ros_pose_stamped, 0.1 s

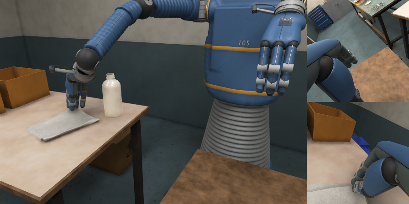R 775 -627 815, 6 -27 -96, -64 -75 17, 0, tips 26 67 198, 37 82 201, 7 79 199, -22 81 194. L 585 156 988, 0 0 -100, -100 0 0, 154, tips 26 17 196, 37 -167 198, 7 -168 200, -22 -169 194. Camera 1422 198 1209, -80 -47 -37, -50 86 -2
right_pose: {position: {x: 0.7751, y: -0.6274, z: 0.8154}, orientation: {x: 0.933, y: -0.333, z: 0.074, w: 0.118}}
right_gripper: {position: 0.0000}
right_thumb: {thumb_x: 0.0261, thumb_y: 0.0665, thumb_z: 0.1981}
right_index: {index_x: 0.0372, index_y: 0.0824, index_z: 0.2006}
right_middle: {middle_x: 0.0071, middle_y: 0.0794, middle_z: 0.1990}
right_ring: {ring_x: -0.0218, ring_y: 0.0808, ring_z: 0.1939}
left_pose: {position: {x: 0.5846, y: 0.1557, z: 0.9882}, orientation: {x: 0.707, y: -0.707, z: -0.002, w: 0.000}}
left_gripper: {position: 0.1536}
left_thumb: {thumb_x: 0.0265, thumb_y: 0.0173, thumb_z: 0.1964}
left_index: {index_x: 0.0371, index_y: -0.1671, index_z: 0.1985}
left_middle: {middle_x: 0.0071, middle_y: -0.1677, middle_z: 0.1996}
left_ring: {ring_x: -0.0221, ring_y: -0.1686, ring_z: 0.1937}

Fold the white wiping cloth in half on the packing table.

right_pose: {position: {x: 0.7619, y: -0.6285, z: 0.8124}, orientation: {x: 0.921, y: -0.364, z: 0.067, w: 0.123}}
right_thumb: {thumb_x: 0.0291, thumb_y: 0.0946, thumb_z: 0.1869}
right_index: {index_x: 0.0357, index_y: 0.0642, index_z: 0.1936}
right_middle: {middle_x: 0.0077, middle_y: 0.0726, middle_z: 0.1962}
right_ring: {ring_x: -0.0218, ring_y: 0.0817, ring_z: 0.1939}
left_pose: {position: {x: 0.5846, y: 0.1557, z: 0.9883}, orientation: {x: 0.707, y: -0.707, z: -0.001, w: 0.000}}
